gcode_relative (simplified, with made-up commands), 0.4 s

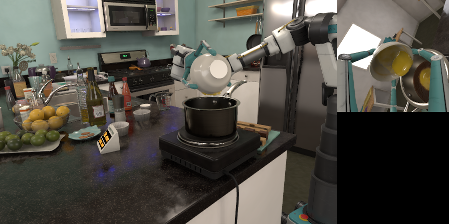R 679 -35 272, 28 95 -14, -4 -14 -99, 107, tips 0 -59 198, 50 31 199, -52 34 199. Base. Camera 1134 529 371, -45 -85 -28, -87 48 -5

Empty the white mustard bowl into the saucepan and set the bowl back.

G91 G1 X-2.1 Y-8.1 Z4.7 A13.8 B-3.7 C-0.4 S92.2
